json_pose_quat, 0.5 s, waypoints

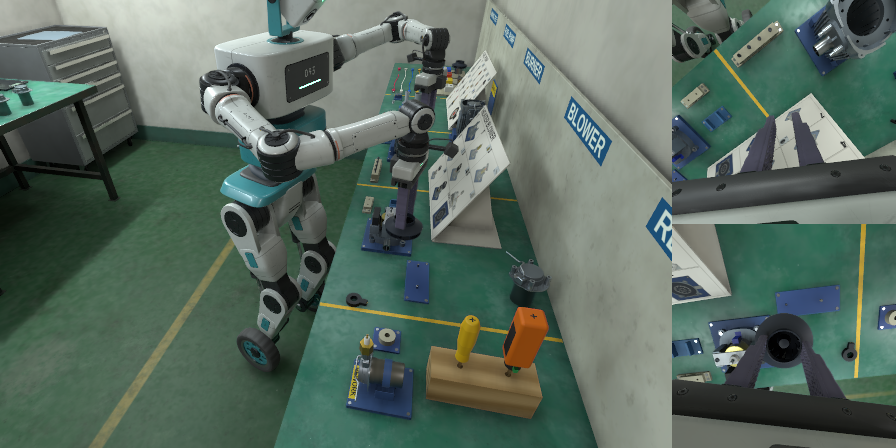R 521 -129 151, 1 0 -100, 11 -99 0, 52. L 380 330 217, 0 0 -100, 10 99 0, 26. Base. Camera 812 -912 713, -43 69 -58, 84 54 0
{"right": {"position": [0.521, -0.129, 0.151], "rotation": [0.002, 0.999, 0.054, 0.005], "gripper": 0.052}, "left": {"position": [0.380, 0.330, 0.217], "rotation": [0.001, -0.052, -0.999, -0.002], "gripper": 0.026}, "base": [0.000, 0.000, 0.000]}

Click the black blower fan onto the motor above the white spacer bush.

{"right": {"position": [0.456, -0.055, 0.165], "rotation": [0.000, 0.999, 0.054, 0.000], "gripper": 0.042}}
